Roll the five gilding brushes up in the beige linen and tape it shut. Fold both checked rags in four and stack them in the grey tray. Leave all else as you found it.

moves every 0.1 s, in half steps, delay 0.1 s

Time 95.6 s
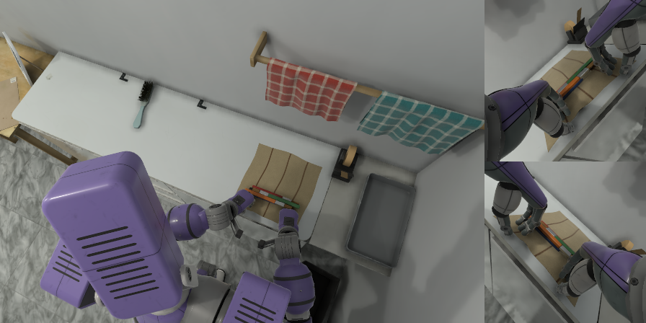C568 R515787300500600500516500599006t515534625i521555626m504556626r488556622e519745202 L481787316501600500437500422012t514470625i521442625m504444625r488444622e390751290

Rt500506500i500493498m500494500r500495500 Lt501490499i500505500m500505500r500506500
R500504500t500505500m500495500r500495500 Li500505500m500505500r500506500
R502506500t500507500m500494500r500495500 Lt500494500i500505500m500505500r500505500
Rr500496500 Lt500495500i500506499m500504500
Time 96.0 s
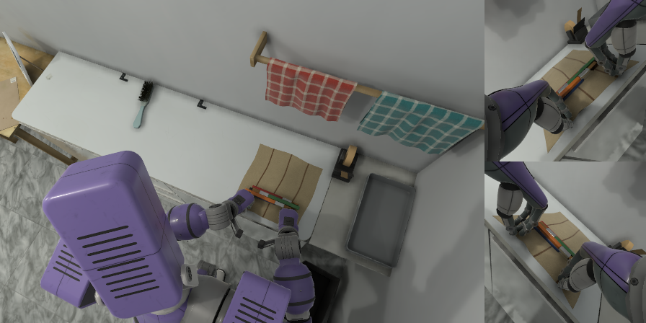C568 R515787300500600500516500599000t515540626i522550625m504550626r488550622e519745202 L481788316501600500437501422000t515461625i521448626m504450625r487451622e390751290

R502506500t501511496i498494498m500497498 Lt500494500
Rt502528489i497484493m501492496 Lt500493500
Rt505540479i496476488m501488493 Li500502499
Rt506541477i496474486 Lt502482493i499511496m500505497
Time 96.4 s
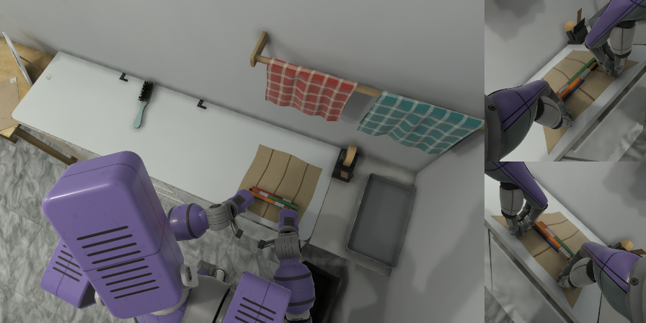C568 R515788300500600500516500599000t515544625i523550626m505547625r488547622e519745202 L481787316501600500437501422000t515459626i521450626m504452626r488453622e390751290

Lt504466485i497520491m501510495
Rt506538478 Lt506456476i496525487m502512493
Li496524487
R500506500
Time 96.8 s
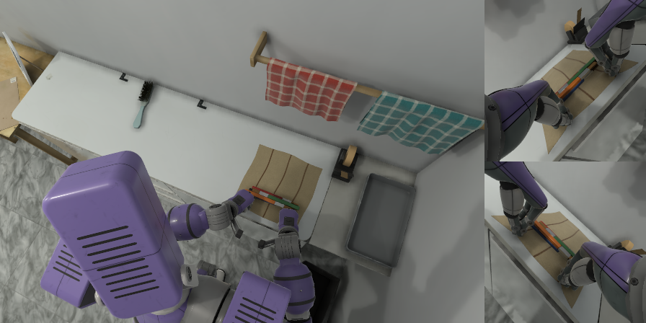C568 R515788300500600500516500599000t514548624i522550626m505546625r488547622e519745202 L481788316501600500437501422000t513454625i522452625m503455625r488453622e390751290

Lt507462478
L498506500
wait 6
R500504498
hold
hold
R500506500
hold
hold
R500502500 L500504502
R502498500 L500500502
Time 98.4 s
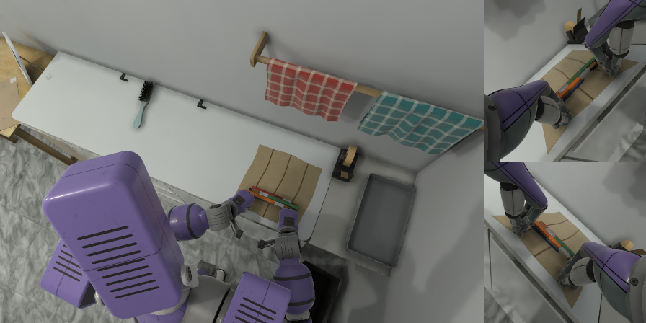C568 R515788300500600500516499599000t514548624i522550626m505546625r488547622e519745202 L481788316501600500437501422000t513453624i522451625m503455625r487453622e390751290

R502492502 L498492502
R501486504 L501486504
R501484504 L501484504m503510494
R503486504 L502484502
